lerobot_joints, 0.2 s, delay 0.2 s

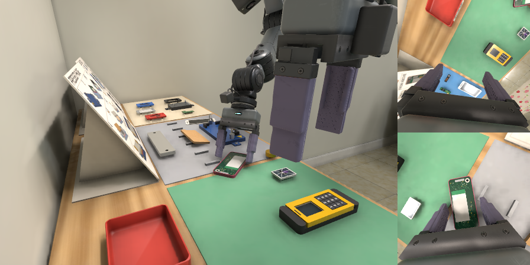R joints -12 -9 -26 79 12 -40 162, 386 19 22, 45 24 -86, 47 -88 0, 74. L joints 21 1 13 83 -5 -101 93, 549 326 216, 5 -3 -100, -98 -18 -4, 94. Torso joints 637. Base. Camera 776 464 311, -50 -79 -35, -83 55 -5
{"right_j1.pos": -12.0, "right_j2.pos": -8.7, "right_j3.pos": -26.2, "right_j4.pos": 78.8, "right_j5.pos": 12.4, "right_j6.pos": -40.3, "right_j7.pos": 162.3, "right_grip.pos": 79, "left_j1.pos": 20.7, "left_j2.pos": 1.2, "left_j3.pos": 12.8, "left_j4.pos": 83.1, "left_j5.pos": -5.0, "left_j6.pos": -101.4, "left_j7.pos": 92.5, "left_grip.pos": 100, "t1.pos": 636.6, "forward.pos": 0.0, "left.pos": 0.0, "turn_left.pos": 0.0}

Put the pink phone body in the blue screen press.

{"right_j1.pos": -11.7, "right_j2.pos": -8.9, "right_j3.pos": -25.9, "right_j4.pos": 77.9, "right_j5.pos": 12.3, "right_j6.pos": -39.9, "right_j7.pos": 162.3, "right_grip.pos": 36, "left_j1.pos": 20.7, "left_j2.pos": 1.2, "left_j3.pos": 12.8, "left_j4.pos": 83.0, "left_j5.pos": -5.0, "left_j6.pos": -101.4, "left_j7.pos": 92.5, "left_grip.pos": 100, "t1.pos": 636.5, "forward.pos": 0.0, "left.pos": 0.0, "turn_left.pos": 0.0}
